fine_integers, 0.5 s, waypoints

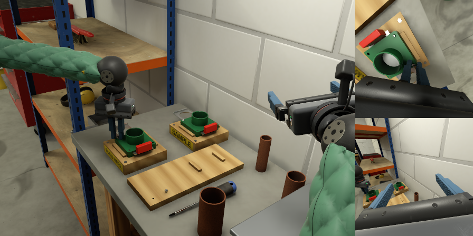R 874 -220 347, 68 73 -7, 73 -65 20, 110. L 749 278 70, 0 0 -100, -62 79 0, 14. Base. Camera 306 -479 599, 59 65 -48, 74 -67 2
87370,-21987,34700,-17734,-9972,-17996,11000,74860,27828,6969,10221,-29698,-24,1394,0,0,0

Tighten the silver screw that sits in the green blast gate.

87390,-22016,34703,-17726,-9969,-18006,11000,74828,27855,6966,24603,-19503,10,1394,-16,-1,1
